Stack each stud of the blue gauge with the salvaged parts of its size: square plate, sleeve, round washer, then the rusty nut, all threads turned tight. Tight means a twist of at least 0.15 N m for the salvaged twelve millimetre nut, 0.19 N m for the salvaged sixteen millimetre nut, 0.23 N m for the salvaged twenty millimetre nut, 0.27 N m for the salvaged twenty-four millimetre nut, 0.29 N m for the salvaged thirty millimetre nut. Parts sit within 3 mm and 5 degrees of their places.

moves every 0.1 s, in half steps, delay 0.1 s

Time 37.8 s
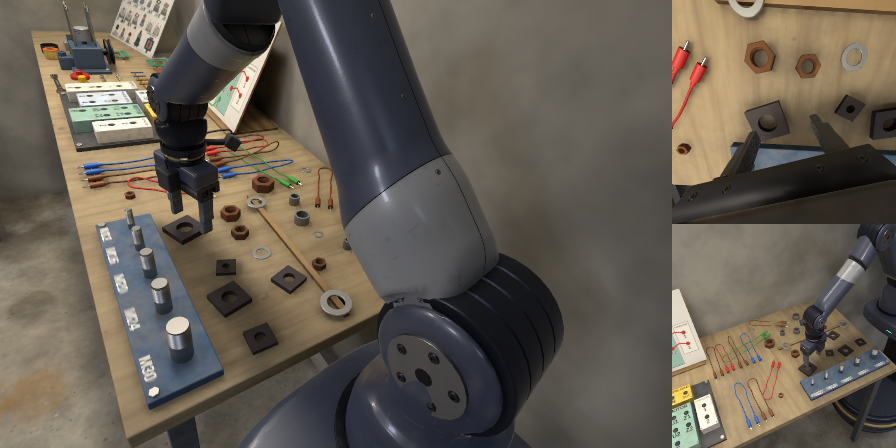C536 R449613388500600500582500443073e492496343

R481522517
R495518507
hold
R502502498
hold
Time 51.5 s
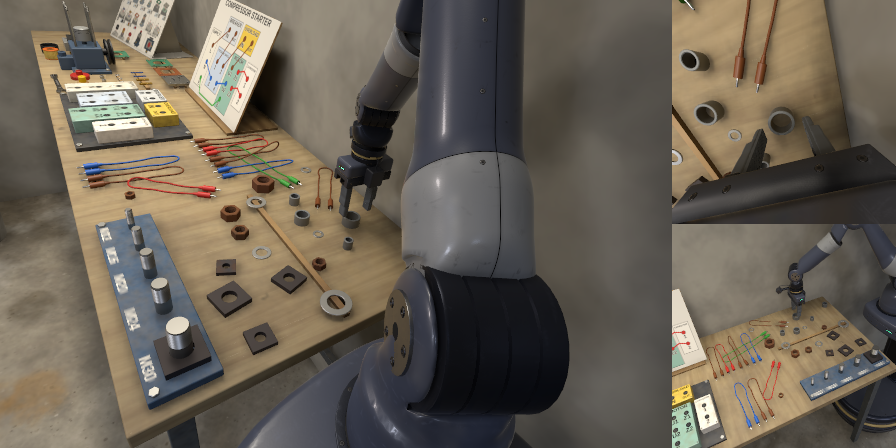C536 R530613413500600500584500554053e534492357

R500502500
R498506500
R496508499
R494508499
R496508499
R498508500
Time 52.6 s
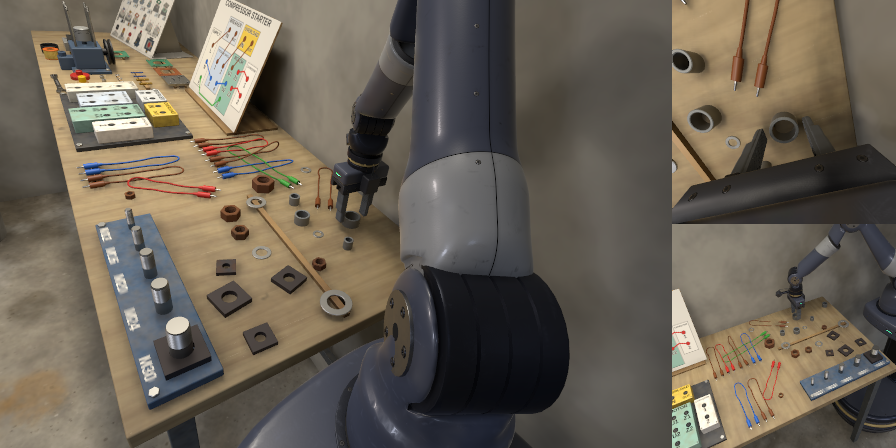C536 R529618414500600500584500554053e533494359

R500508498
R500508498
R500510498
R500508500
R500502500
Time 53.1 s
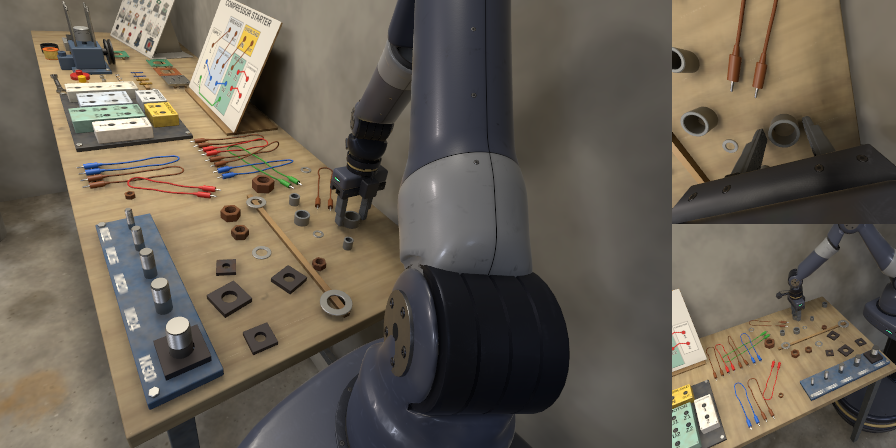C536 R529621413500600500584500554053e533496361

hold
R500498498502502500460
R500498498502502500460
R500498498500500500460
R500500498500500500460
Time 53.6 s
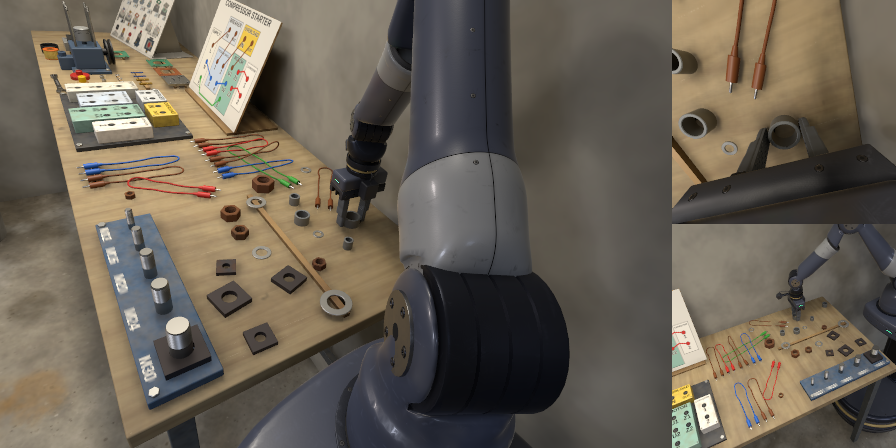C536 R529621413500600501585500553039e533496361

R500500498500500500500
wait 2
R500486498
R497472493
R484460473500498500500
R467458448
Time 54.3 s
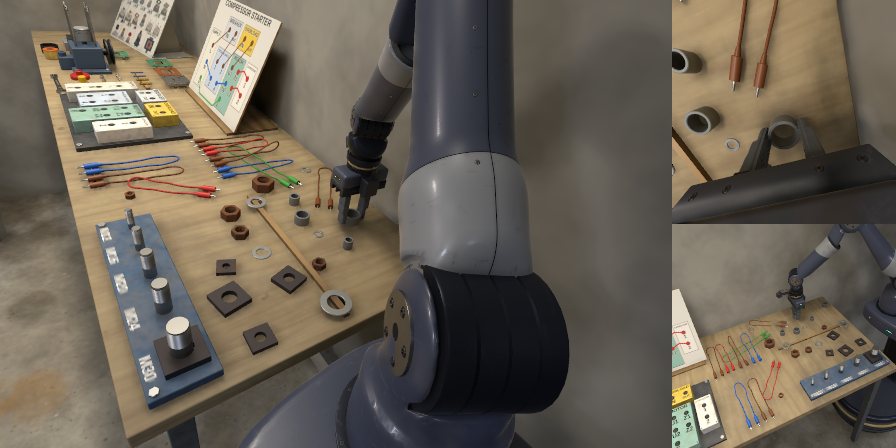C536 R528617412500600500584500554039e533492357

R452462428500498500500
R444472417500496500500
R444478415
R444480415498496502500
R443480412498496502500
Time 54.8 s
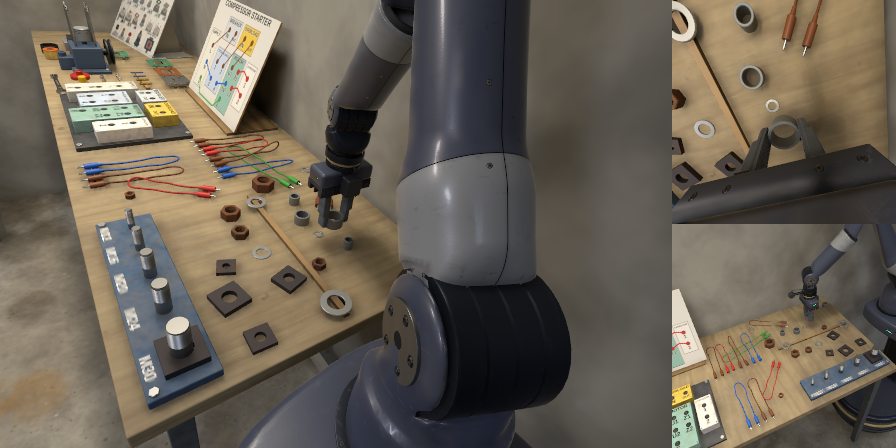C536 R515609392500600501583499556039e526481341

R443482412
R442482414500496500500
R443482412
R444482415498496502500
R443482412
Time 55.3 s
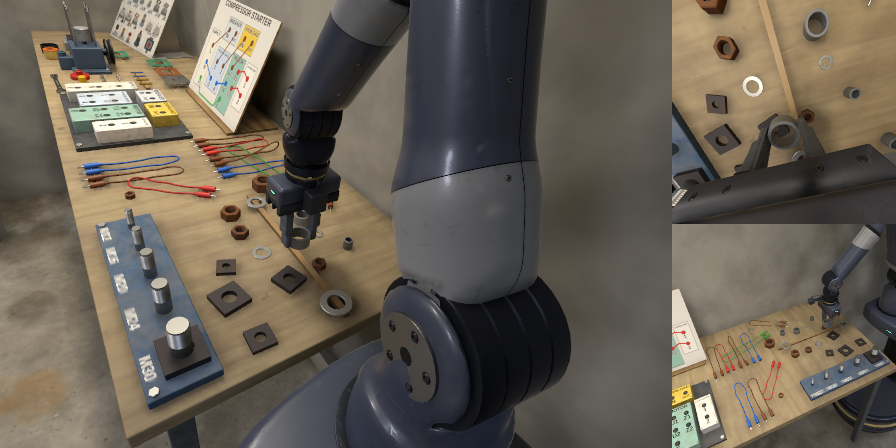C536 R499604368501600501581499558039e520474325

R442482414498498502500
R442482414500496502500
R442482414
R442482414498496502500
R441482412
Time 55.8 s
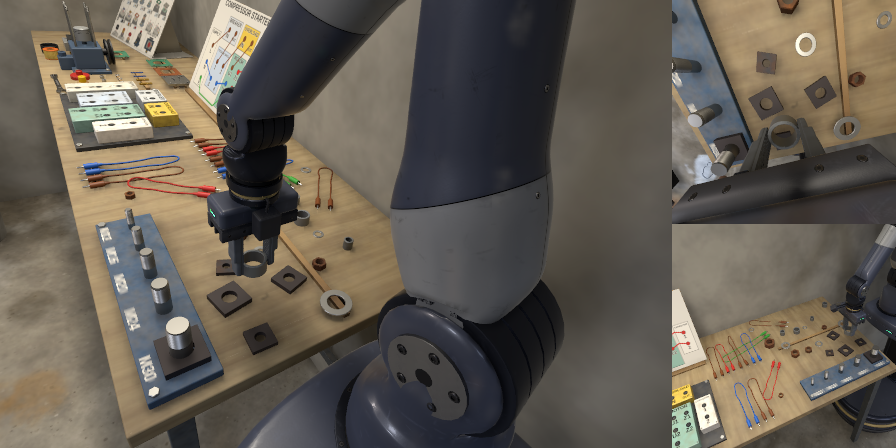C536 R483600345500600501579499561039e518470311

R442484414498496500500
R446490417
R452500430498496502500
R467510452
R482516475
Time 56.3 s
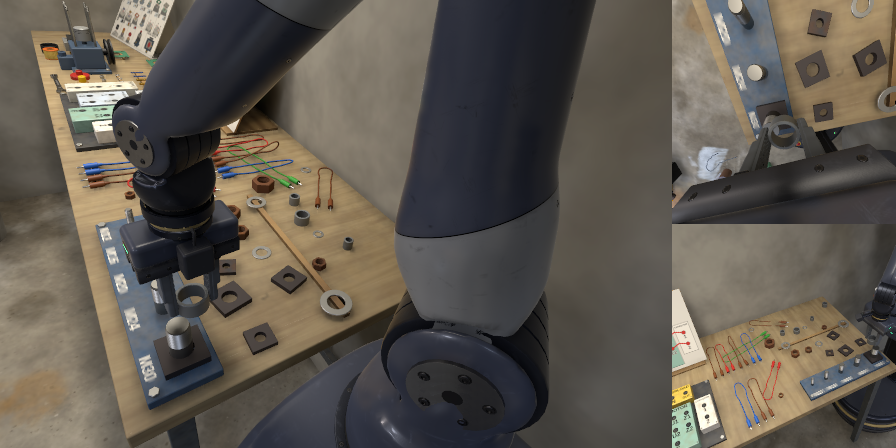C536 R470598324500600501577499564039e514470304

R493514491
R498508498
hold
R500500502
hold
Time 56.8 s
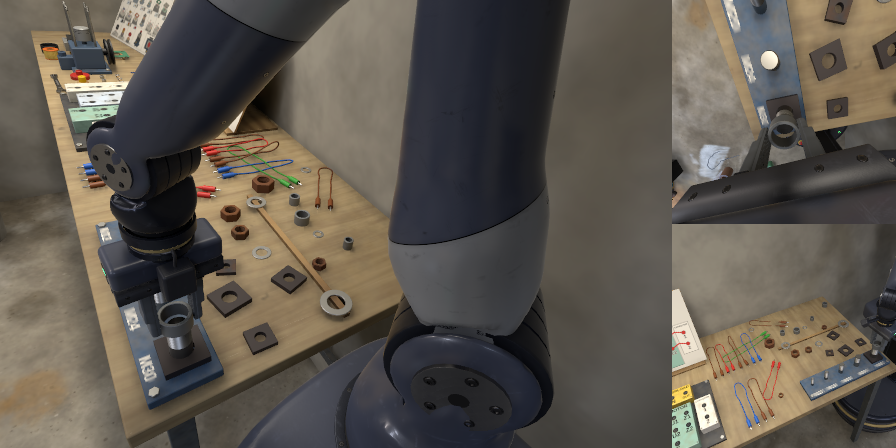C536 R468600321500600500577500564039e512471304

hold
hold
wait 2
R504500503
hold
hold
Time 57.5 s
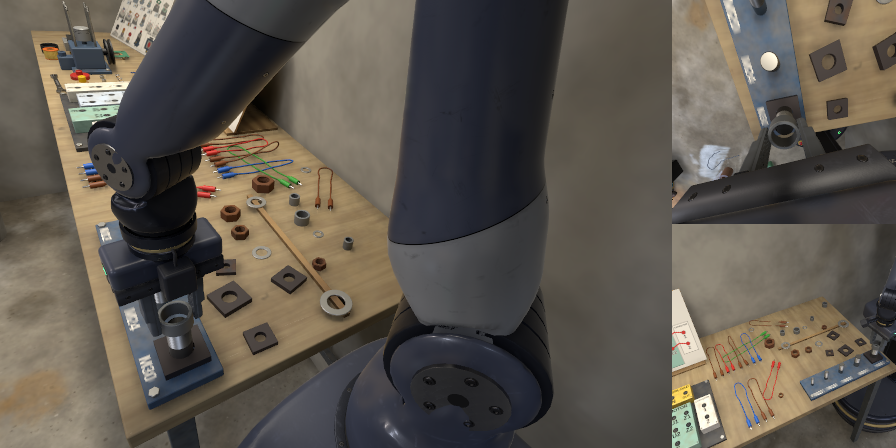C536 R468601322500600500577500564039e512471305

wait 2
R502500500
R502504500
R502508500
R502510500
R502510500
R502508500
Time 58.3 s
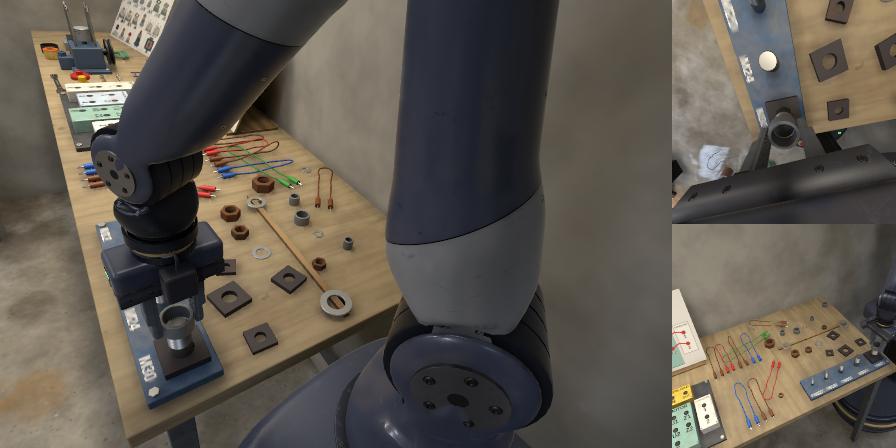C536 R468603322500600500577500564039e510472305

R502508500
R502510500
R502510500
R500510500
R502510500
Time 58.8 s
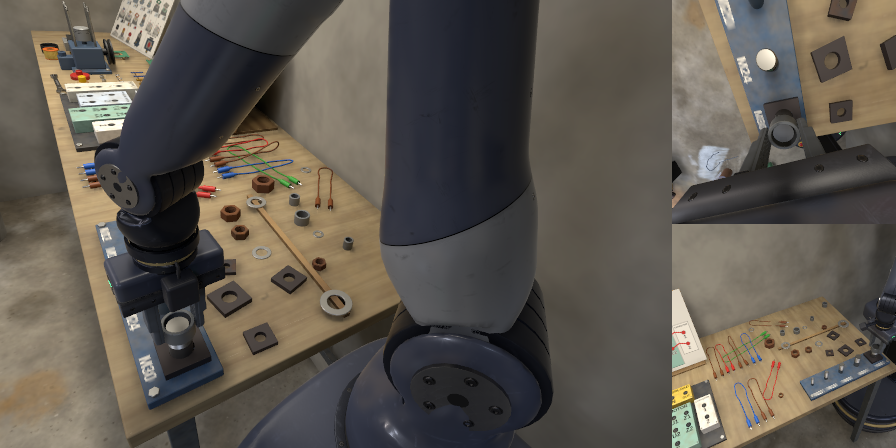C536 R468606322500600500577500564039e507473307

R502508500
R502508500
R502510500
R502510500
R502510500
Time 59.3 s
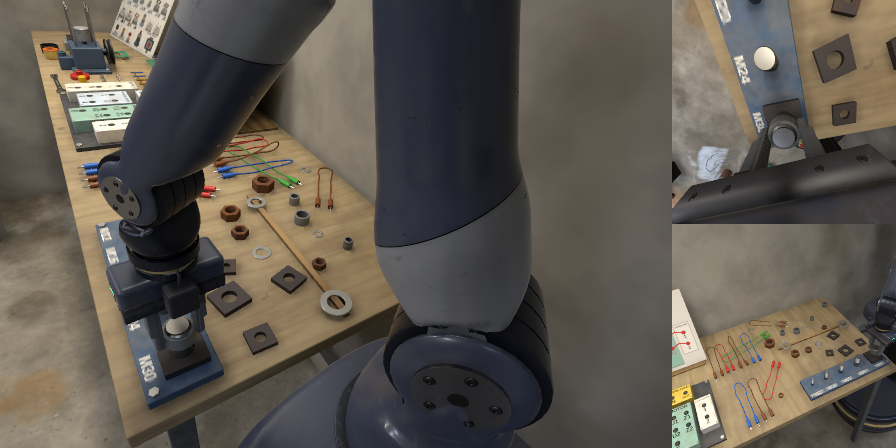C536 R468609322500600500577500564039e504474308

R500510500
R500508500
R502508500
R502510500
R502510500
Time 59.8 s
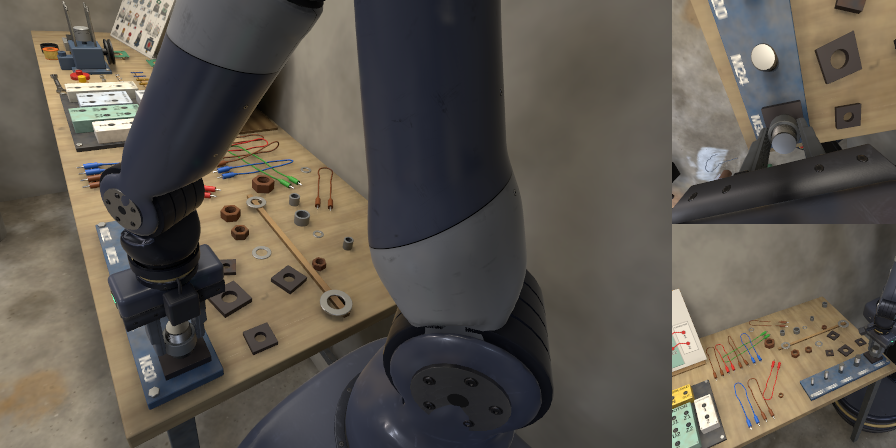C536 R468611322500600500577500564039e501476309

R502508502
R502510500
R502508500
hold
R502498500
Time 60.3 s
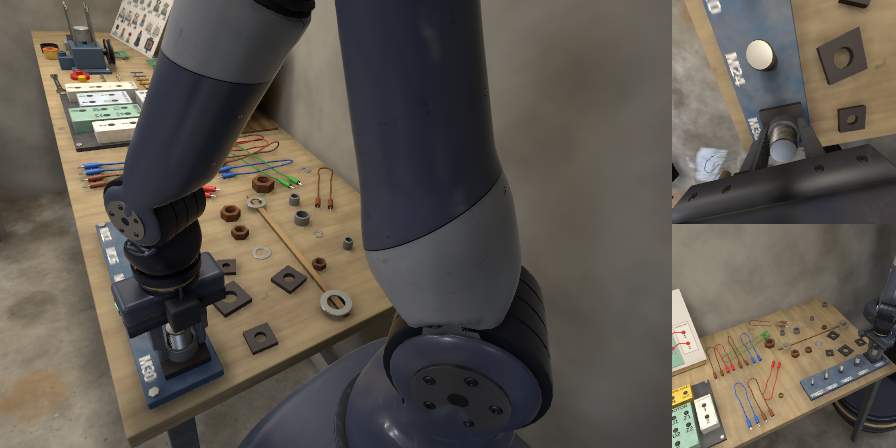C536 R468614322500600500577500564039e499477310

hold
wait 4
R500500500500500500510
hold
hold
hold
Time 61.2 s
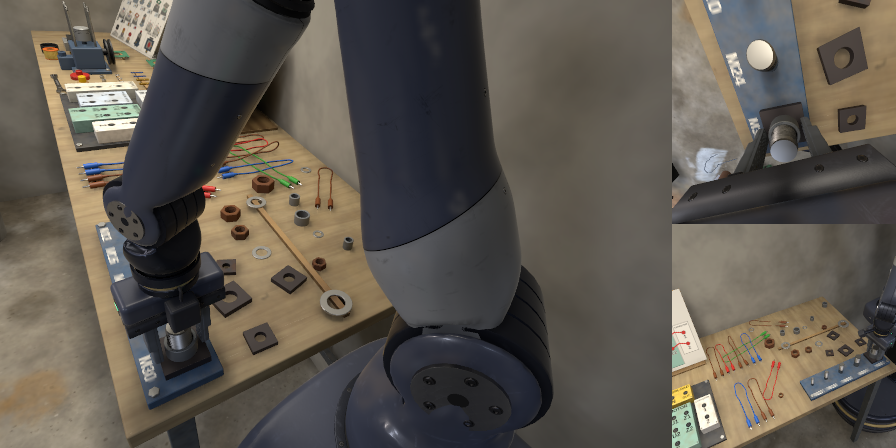C536 R468614322500600500577500564049e499477310

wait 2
R502484500
R502466500
R504444501
R508432503
R530442517
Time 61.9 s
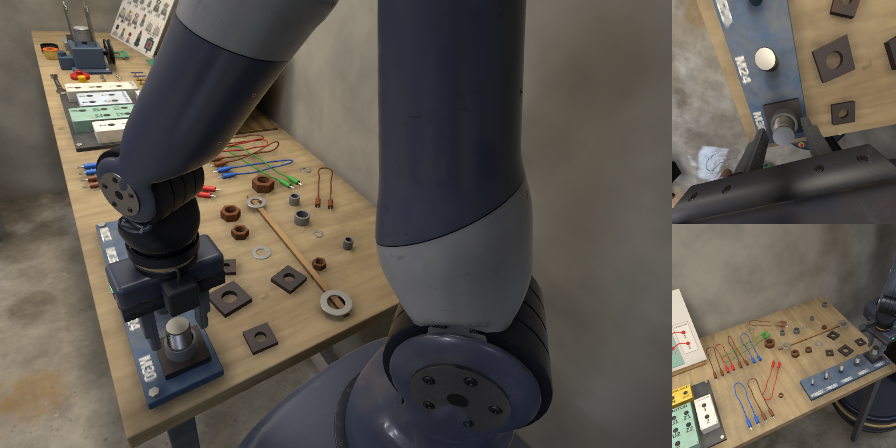C536 R469603322500600500577500564049e510472306

R556462531500500500521
R578488544
R589508552
R593520555
R595522555
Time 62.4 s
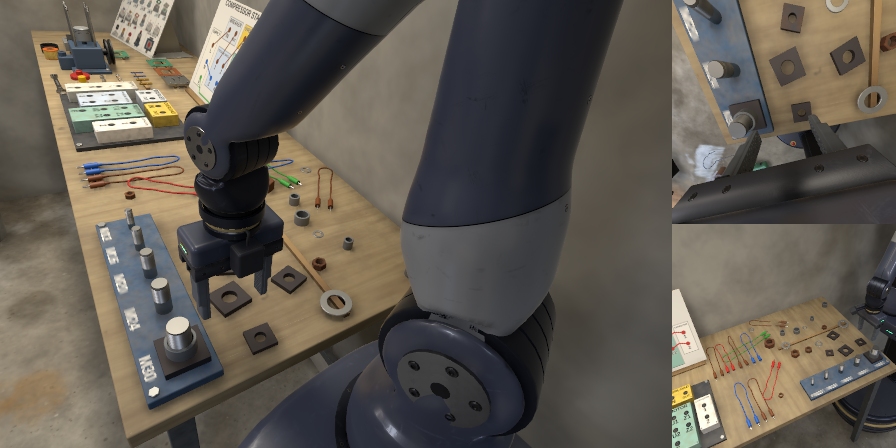C536 R489600334499600499577501564070e523469307

R597524555502500498500
R597526555
R593528555
R591532552
R576538544
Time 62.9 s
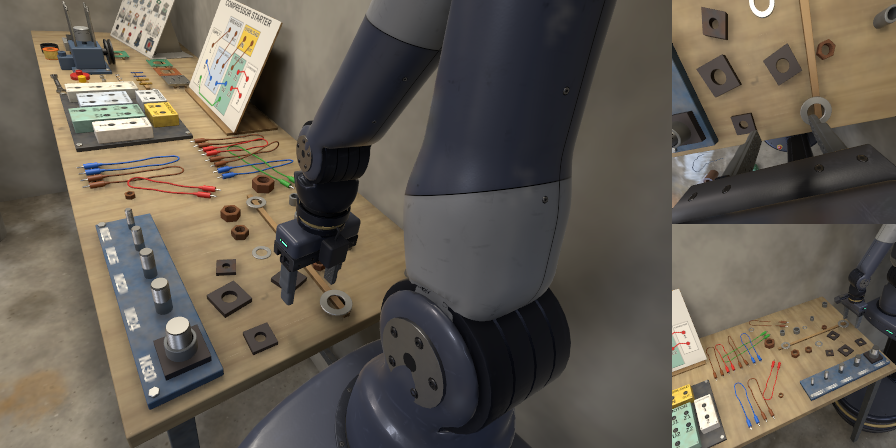C536 R513608348499600499577501564070e527471318

R556542533
R531536519
R513526506
R504514501
hold
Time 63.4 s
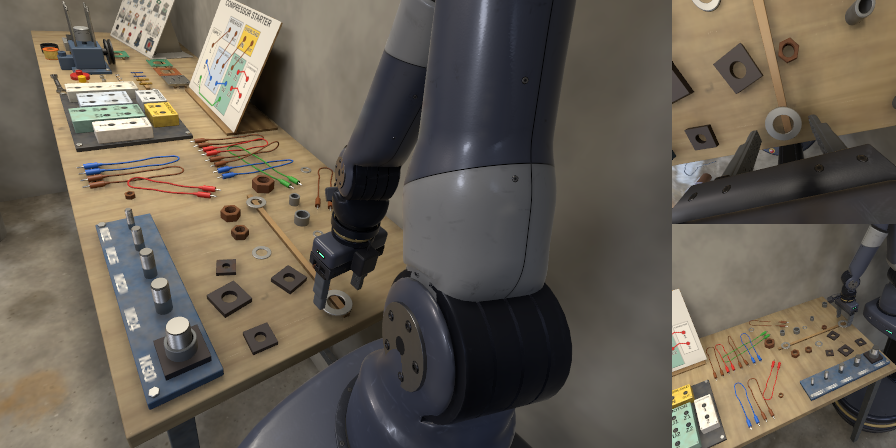C536 R521615352499600500577501564070e528475331

hold
R500500500
hold
hold
R500500500
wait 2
R498502500
R498508498
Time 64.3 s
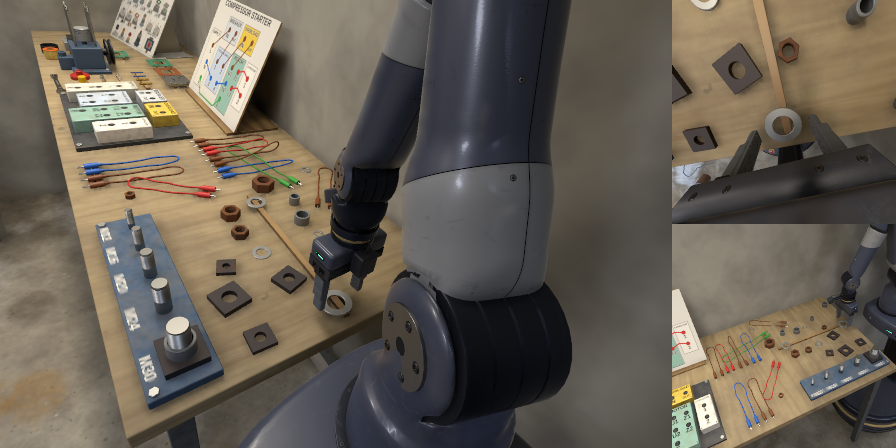C536 R521616352500600500577500564070e527475331

R498510498
R500510500
R500508500
R500508500
R500508500
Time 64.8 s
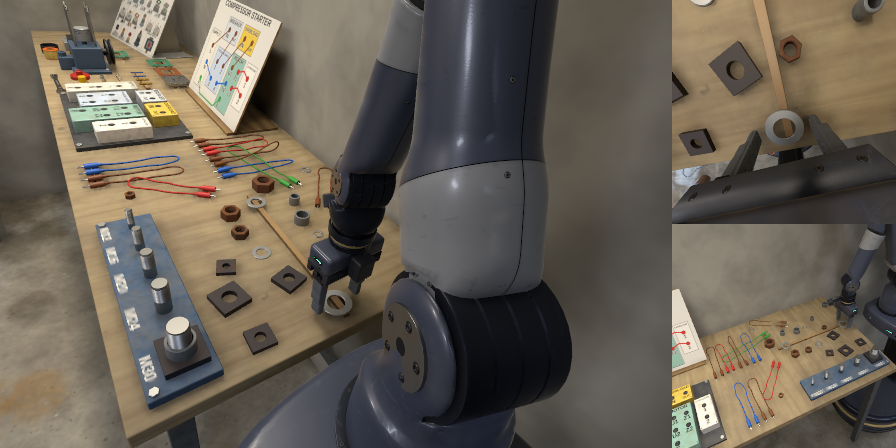C536 R521618352500600500577500564070e526477335

R500510500
R502508500
hold
hold
R500498500500500498460
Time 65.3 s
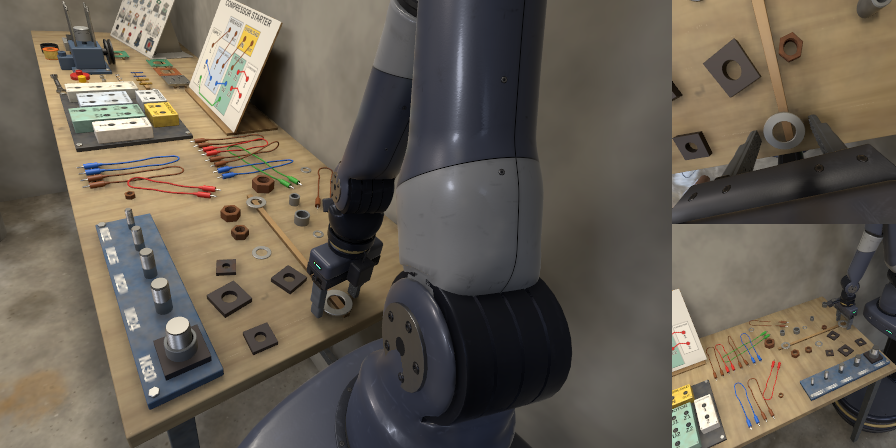C536 R521620352500600500577500564070e526478337

R500500498500500498460
R500500498500500500460
R500500500500498500460
R500498500500500500490
R500498500500500500490
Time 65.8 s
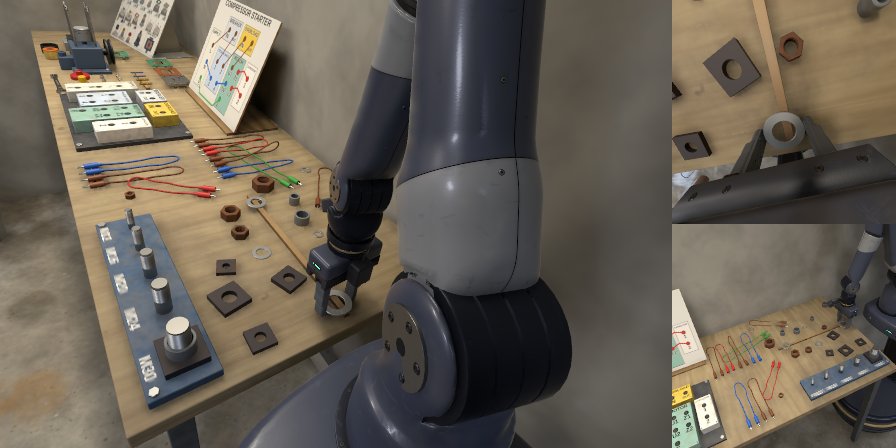C536 R521620352500600500577500564055e525478337

R500500500500500500490
R500500500
hold
hold
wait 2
R500486498
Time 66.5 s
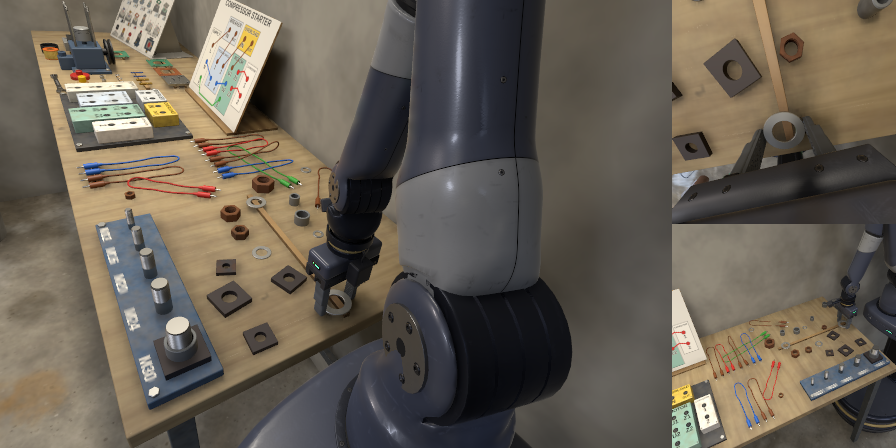C536 R521620352500600500577500564055e525478337

R497472495
R478458485500494502500
R454450473500486502500
R433454461500482500500
R420462453500480500500
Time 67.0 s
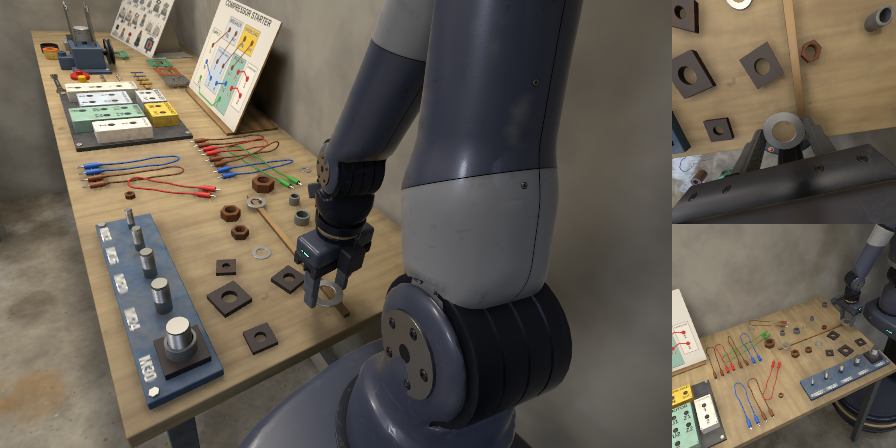C536 R512610347500600501571499570055e525472320

R416468451500480502500
R413468448498480502500
R413470448498480502500
R413472450498478502500
R414474451498478502500
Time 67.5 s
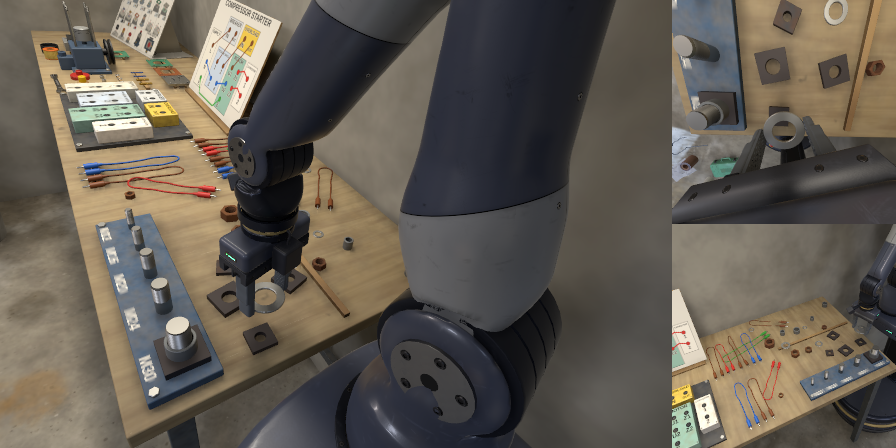C536 R489601333501600501556499583055e522469307

R414476451498480502500
R416486451500480502500
R427500459500480502500
R452512472498482500500
R477518488498486500500
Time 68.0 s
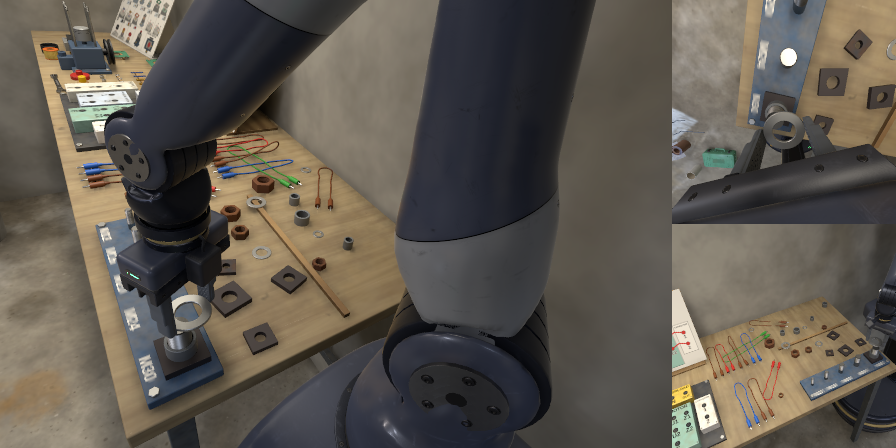C536 R469599322501600501540499592055e513471304

R492516497500492502500
R498510500
hold
hold
hold
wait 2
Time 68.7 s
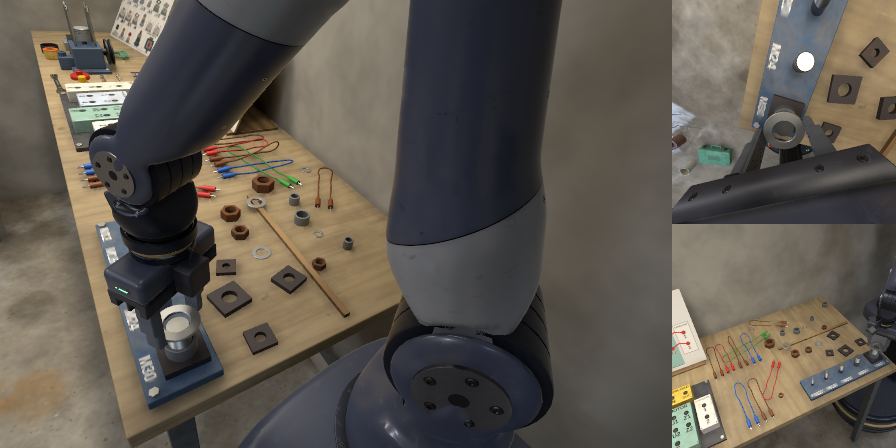C536 R468602322500600501537499593055e511472305

R504502501
R504504503
R502506502
R502508500
R502508500
R502508500
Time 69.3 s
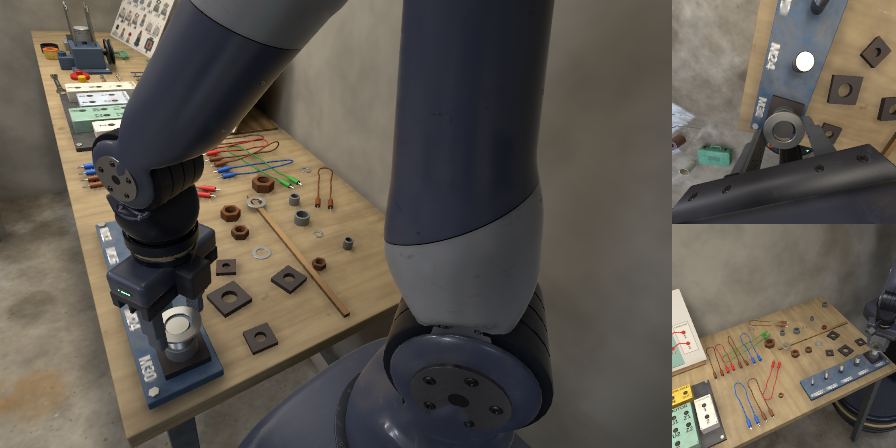C536 R468603322500600501537499593055e509472306

R502510500
R502510500
R502508500
R502508500
R502508500
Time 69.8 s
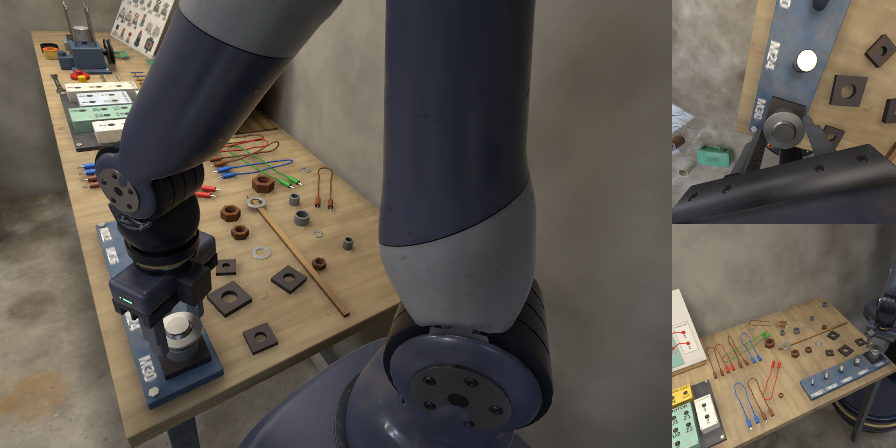C536 R468606322500600501537499593055e506473307

R502510500
R502510500
R502508500
R502508500
R502508500
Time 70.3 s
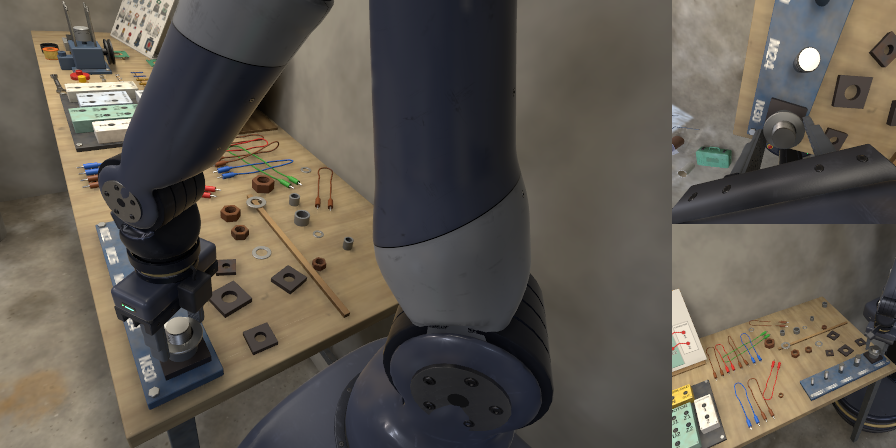C536 R468609322500600501537500593055e504475308

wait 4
R504500501
R504498501
hold
hold
R504500501500500500510
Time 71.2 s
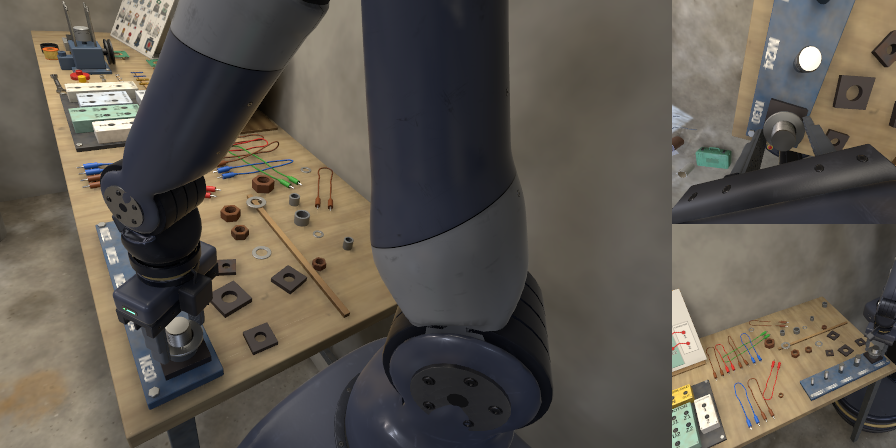C536 R468610322500600501537500593055e503475308

hold
hold
R502498500
hold
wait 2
R500484500
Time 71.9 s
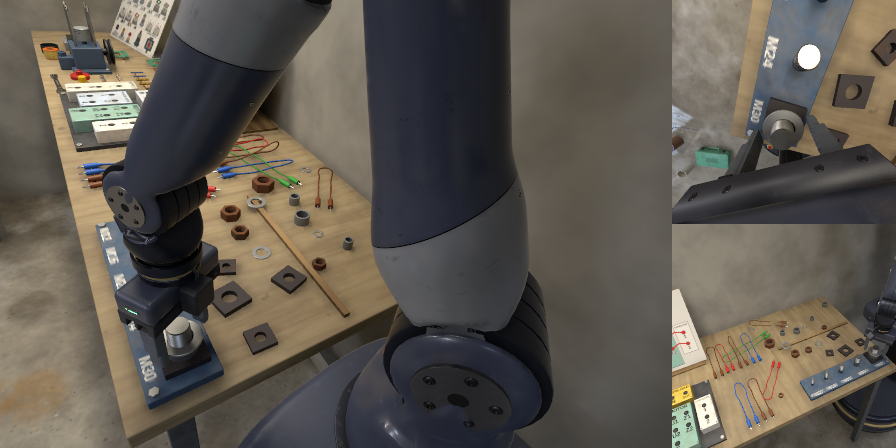C536 R469610322500600501537500593065e503475308

R502468502
R502454510
R504448527
R505464559500492500500
R506484590500484498500
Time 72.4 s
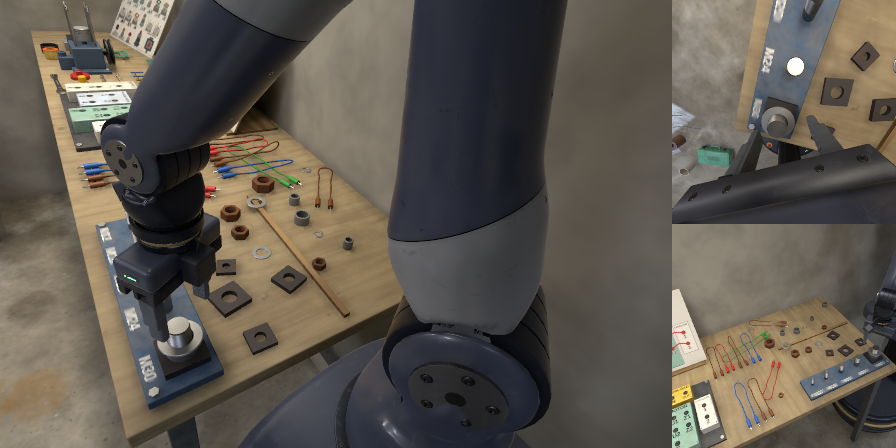C536 R469599329499600501534500594065e513471307

R508498604500478498500
R509504611500474500500
R509508611500474500500
R509510613502472498500
R509510611502472498500
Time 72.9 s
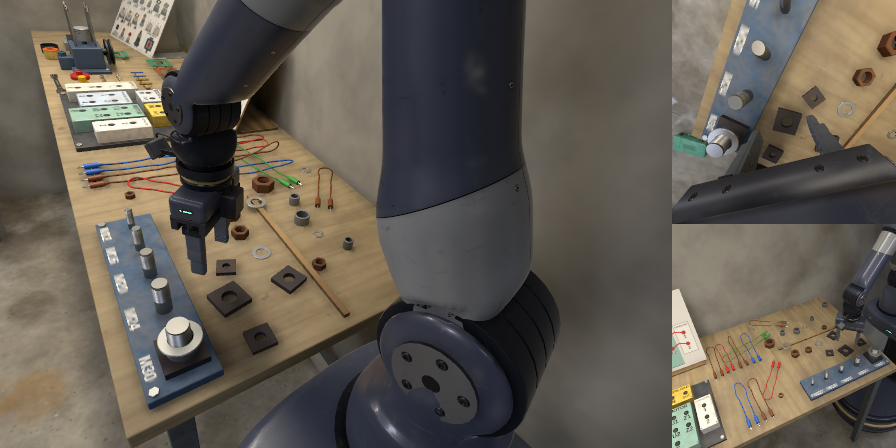C536 R471600358500600499512501599065e510476321

R509510613502472500500
R509508611502474500500
R509508611502474498500
R508508608502474498500
R507510610502472500500
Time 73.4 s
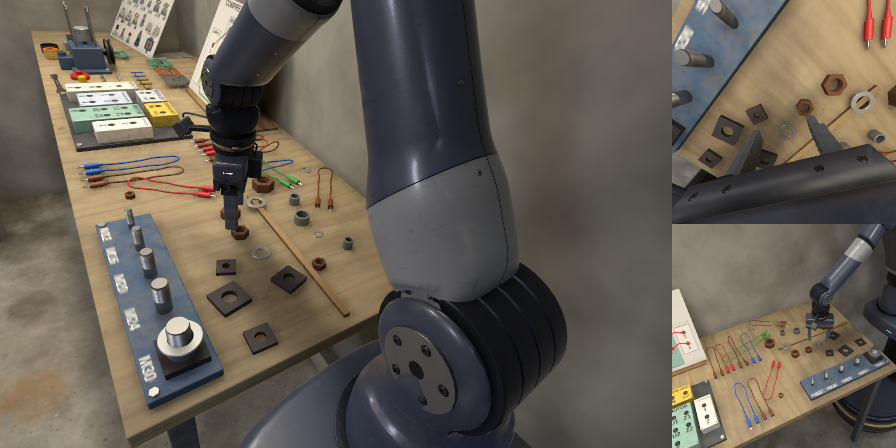C536 R473603388500600500487500599065e507484338

R509508611502472500500
R510508609502474500500
R508508608502474500500
R508508608502474500500
R508510606502474500500
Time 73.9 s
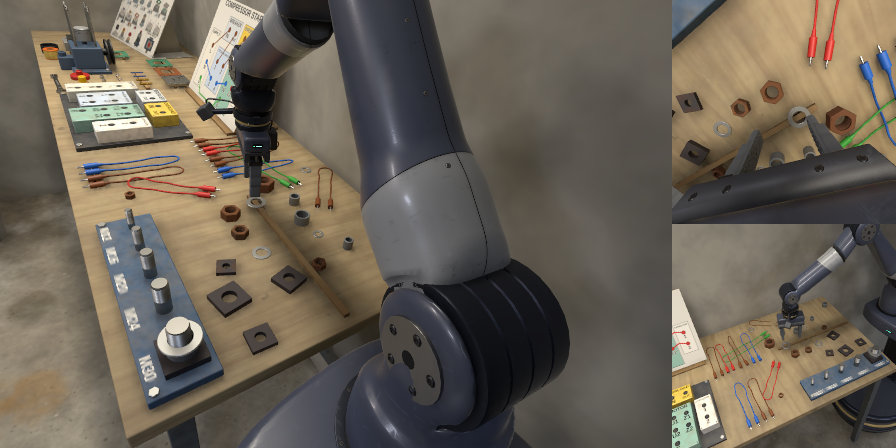C536 R475605418500600500462500592065e507498356

R509514602502472500500
R507520586502472498500
R506526568502476498500
R502526537502482500500
R502522514502488500500
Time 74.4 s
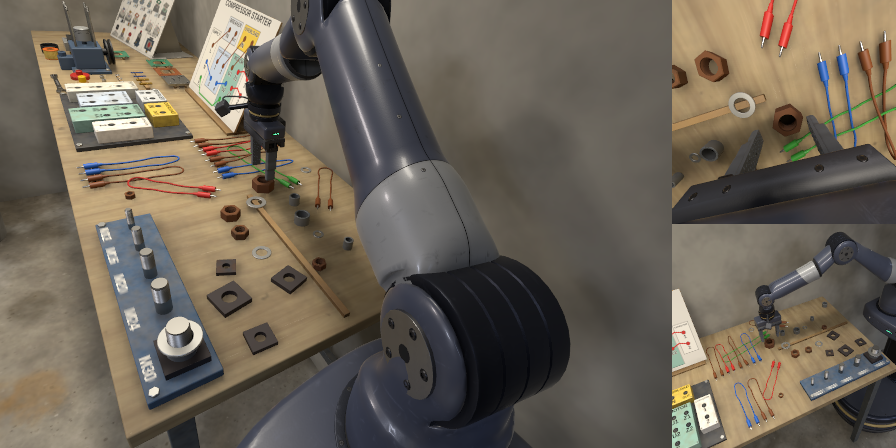C536 R476611439500600500441500581065e506516368

R502510502
hold
hold
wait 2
R500498498
R498498498
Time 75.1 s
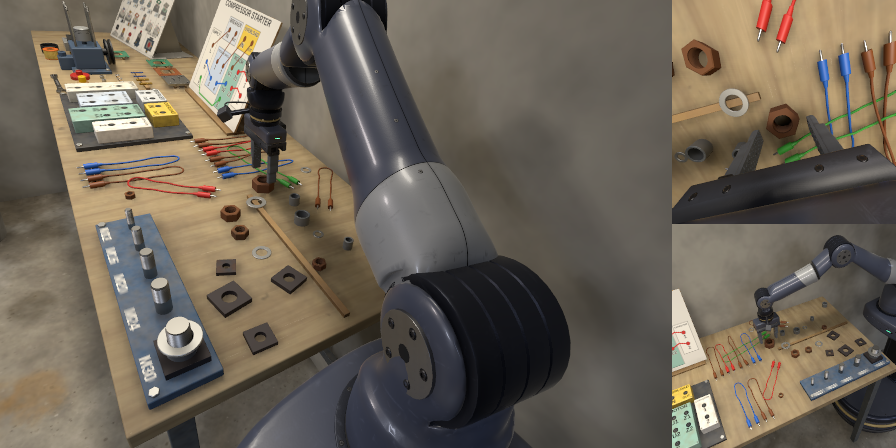C536 R476613439500600501440500580065e506517369

hold
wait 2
R503500496
R505504495
R505508497
R502510498
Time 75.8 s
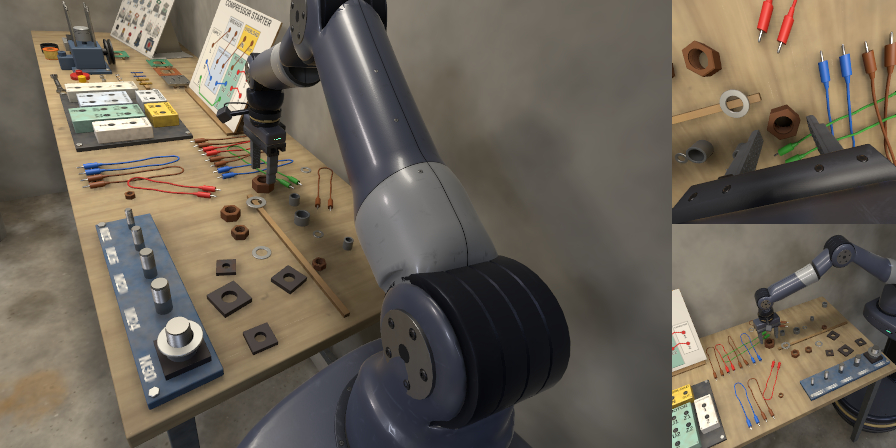C536 R476614439500600501440500580065e506517369

R500510498
R500508498
R500508498
R500508498
R502508498
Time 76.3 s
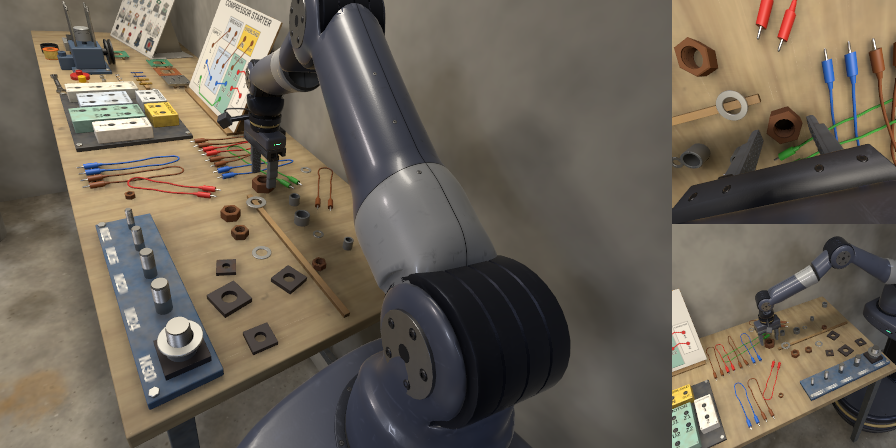C536 R476617439500600501440500580065e506518369

R502508498
R502508498
R500508498
R500508498
R500508498
